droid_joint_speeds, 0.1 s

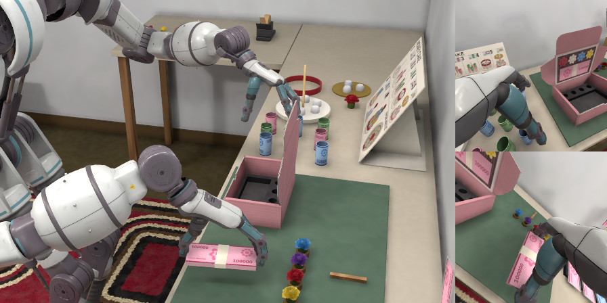R joints 27 44 -14 125 28 -76 24, 600 -288 82, 2 -6 -100, 99 15 1, 119, tips 22 -25 145, 30 141 147, 6 141 149. L joints 19 51 -5 127 49 -56 35, 593 262 149, 11 -40 -91, -99 6 -15, 119, tips 21 14 152, 30 -130 154, 6 -130 154. Torso joints 482. Base. Camera 872 -1222 900, -23 84 -50, 97 25 -2

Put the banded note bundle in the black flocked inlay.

[0.23, 0.01, -0.27, 0.09, 0.36, -0.01, -0.42, 0.00, 0.000, 0.000, 0.000, 0.000, 0.000, 0.000, 0.000, 0.000, 0.000, 0.00, 0.00, 0.00, -0.01, 0.01, 0.00, -0.01, 0.00, 0.000, 0.000, 0.000, 0.000, 0.000, 0.000, 0.000, 0.000, 0.000, 0.000, 0.000, 0.000, 0.00]
